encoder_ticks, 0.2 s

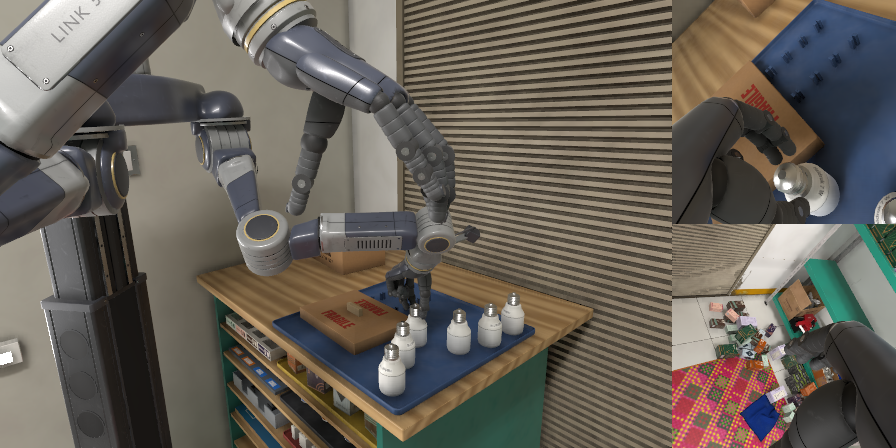R joints 67 94 -48 94 80 -98 23, 482 -345 435, 0 0 -100, 100 0 0, 96, tips 15 -12 123, 21 106 124, 4 106 125, -13 107 122, -28 104 102. L joints -47 60 72 61 -92 -101 113, 503 188 92, 7 5 -100, 56 -83 0, 38, tips 14 -21 125, 24 -74 126, 6 -74 126, -10 -40 66, -21 -39 59. Torso joints 669. Base. Camera 539 -701 510, -22 94 -25, 98 21 -4
2814,3117,1504,3115,2962,929,2311,96,15,-12,123,21,106,124,4,106,125,-13,107,122,-28,104,102,1518,2736,2864,2744,1005,903,3328,38,14,-21,125,24,-74,126,6,-74,126,-10,-40,66,-21,-39,59,669,0,0,2048

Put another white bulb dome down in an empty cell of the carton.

2814,3117,1504,3115,2962,929,2311,96,15,-12,123,21,106,124,4,106,125,-13,107,122,-28,104,102,1517,2737,2864,2745,1005,903,3328,25,15,-29,125,24,-65,126,6,-65,126,-10,-40,65,-21,-39,59,669,0,0,2048
